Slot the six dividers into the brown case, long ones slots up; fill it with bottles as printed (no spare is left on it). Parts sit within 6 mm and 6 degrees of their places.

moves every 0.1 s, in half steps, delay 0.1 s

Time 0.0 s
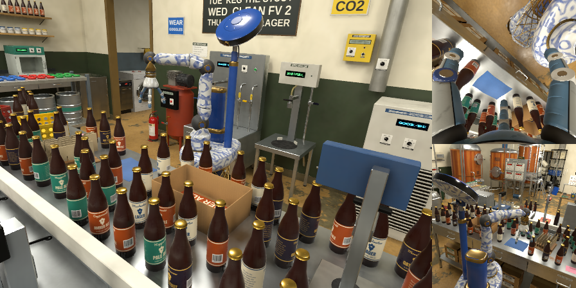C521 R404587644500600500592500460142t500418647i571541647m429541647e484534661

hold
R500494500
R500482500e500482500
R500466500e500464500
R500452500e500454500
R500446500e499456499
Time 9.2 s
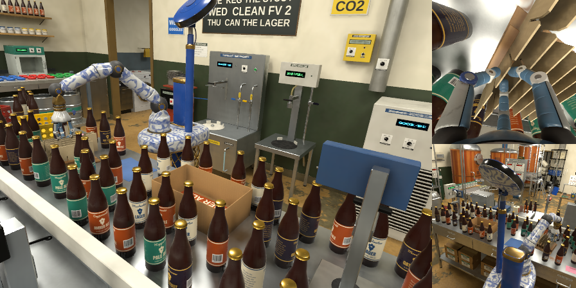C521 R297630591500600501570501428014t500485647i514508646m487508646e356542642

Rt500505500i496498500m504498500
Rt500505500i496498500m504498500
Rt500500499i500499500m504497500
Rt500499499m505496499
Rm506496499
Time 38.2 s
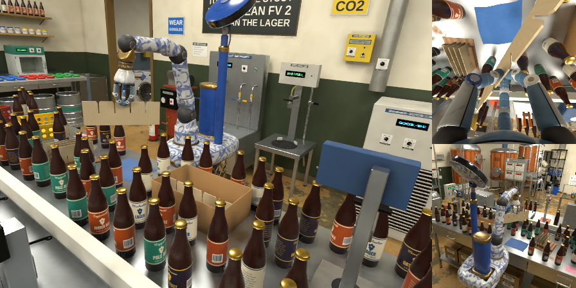C521 R399567541486599503527507404000t500491646i506504646m495504646e449515610

R599510446497528497500
R599512446497528497500t500523485i481481483
R597514444497530497500
R599516443496530499500
R597520444496528499500e521512459
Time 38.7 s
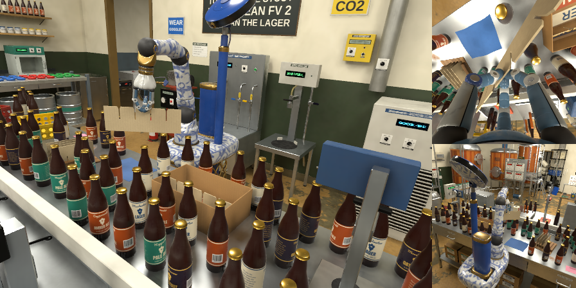C521 R428571526489599504498504400000t500491646i506504646m495504646e452517601

R597524444499528499500
R596526443499528499500
R593528443496530499500i482481483m518481484
R594530444494528497500
R593532446496528499500
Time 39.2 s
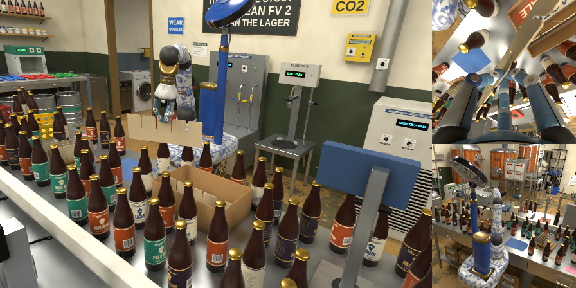C521 R453577511491599505472502404000t500491646i506504646m495504646e458523588

R590536443496528499500
R590540443496528499500
R589542444496528499500
R586544444496528499500
R585546446497522497500
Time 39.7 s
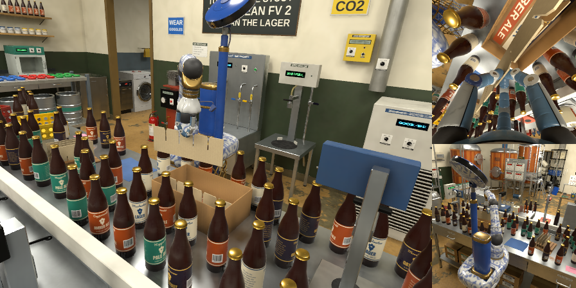C521 R475586498493600505451501413000t500491647i506503646m495504646e466532575

R579546449497514497500
R563538459
R544528470497502500500i483481484m517481484
R523514486
hold
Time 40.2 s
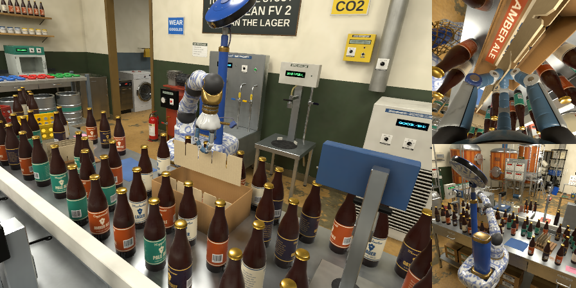C521 R494597486494600505441500419000t500491647i506503646m495504646e476548561

hold
R499500499
hold
hold
Rt500524484m516481484
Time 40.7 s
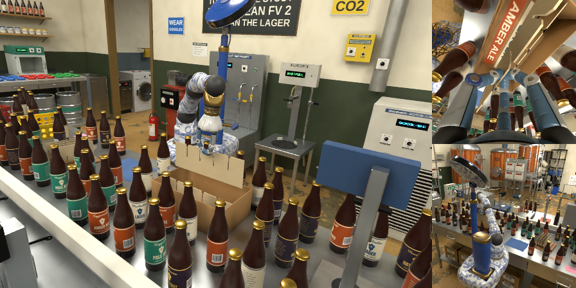C521 R495597485494600504441500419000t500491647i506503646m495503646e476549560

hold
R500498500
hold
R499498501
hold
Ri484481485m515481485
hold
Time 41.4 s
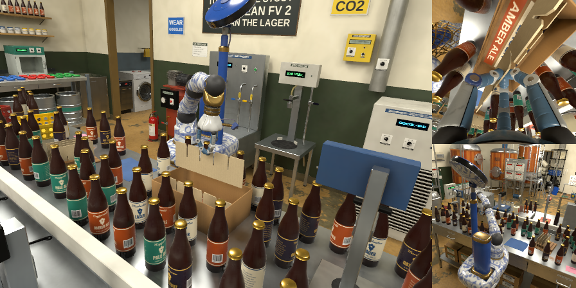C521 R495597486494600504441500419000t500491647i506503646m495503646e476549560

R500504497501500499500
R503510494
R504518493501500499500
R504518496501500499500
R501516499
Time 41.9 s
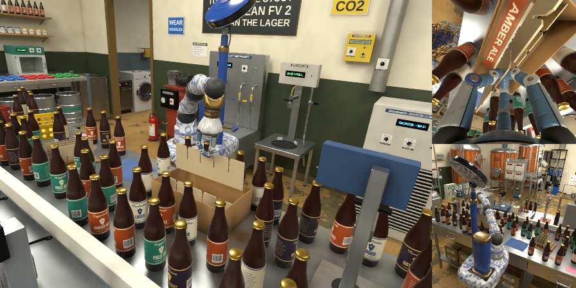C521 R495600484495600505441501419000t500491647i506503646m494503646e477552558

R500514500
R497510503
R496508504
R494508503
R496512501t500525484i485481486m514481486
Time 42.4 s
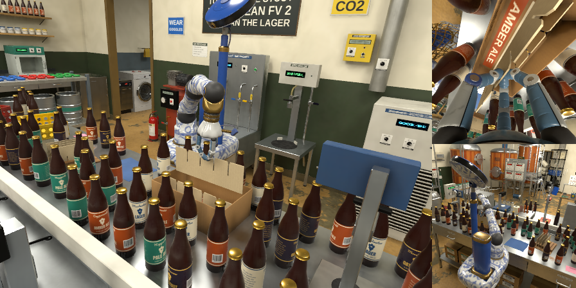C521 R495603485495600505441501419000t500491647i506503646m494503646e476550560

R500520500501500501500
R503532497
R506544497503500503500
R506552497
R504558496501500501500
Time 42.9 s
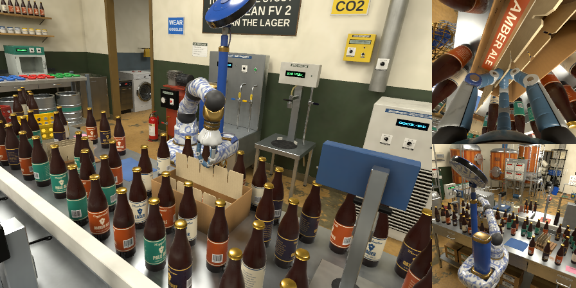C521 R495611484494600507441502419000t500491647i506503646m494503646e476551559

R501562499
R500560500500500503500
R500554500
R500542500
R500530500
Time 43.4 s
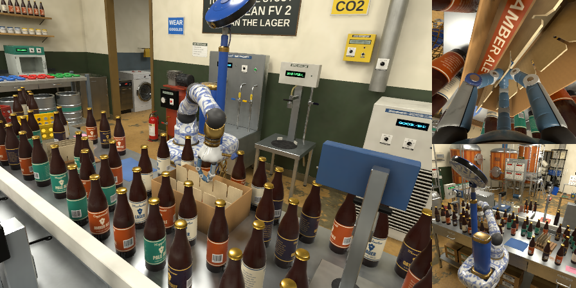C521 R496627484492599508441502419000t500491647i506503646m494503646e477554557

R500516500
hold
hold
hold
R500504503499500499500
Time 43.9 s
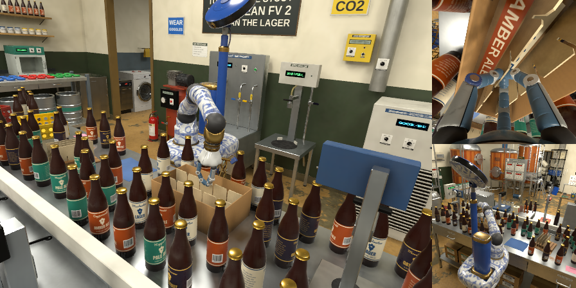C521 R496630484492599508441501419000t500491647i506503646m494503646e477555557

R501508504497500500500
R501510504497500500500
R501508501
hold
hold
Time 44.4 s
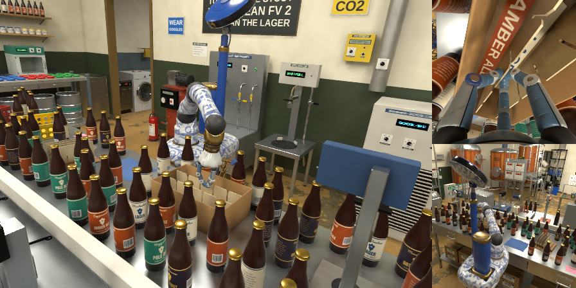C521 R496632485492600506441500419000t500491647i506503646m494503646e477553558

hold
Rt500514493i491492494m508492494
Rt500500501i499500500m501500500
Rt500499500i501500500m499500500
Rt500499499i502500499m499500499
Rt500499499i502500499m498500499
Rt500498499i502501499m497501499
Rt500494499i507503500m493503500
hold
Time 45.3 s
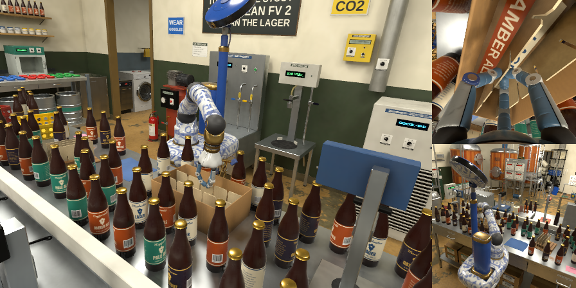C521 R496632485492600506441500419005t500487647i508505646m492505646e477554558

Rt500498500i504502501m496502501
hold
Rt500502500
Rt500501500
hold
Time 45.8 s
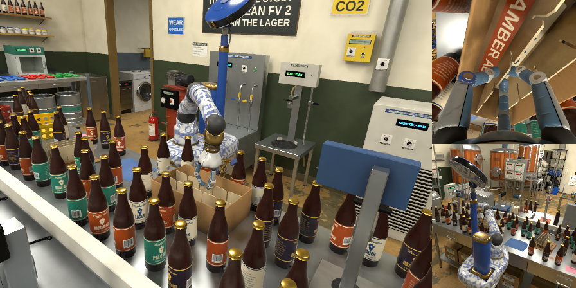C521 R496632485492600506441500419016t500483646i514508647m486508647e477554558

hold
hold
hold
hold
hold
